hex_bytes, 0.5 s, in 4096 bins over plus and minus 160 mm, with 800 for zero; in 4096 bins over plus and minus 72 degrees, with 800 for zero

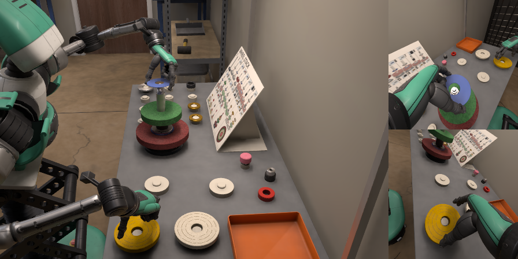R -152 716 683, -14 98 11, 58 0 82, 96, tips 15 -12 123, 23 105 125, 6 106 125, -10 40 66, -21 39 60. L -118 536 1150, -24 88 -42, -90 -4 42, 54, tips 16 3 125, 16 -88 125, 7 -45 62, -10 -43 56, -22 -42 51. Base. Camera 1574, 0 53 85, 100 0 0

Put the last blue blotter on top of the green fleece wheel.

8008008008008008000008008008008008008008008008008008008008008008007337D99507E87F17F29737ED80C800800800800800800800800800800800800800800800800
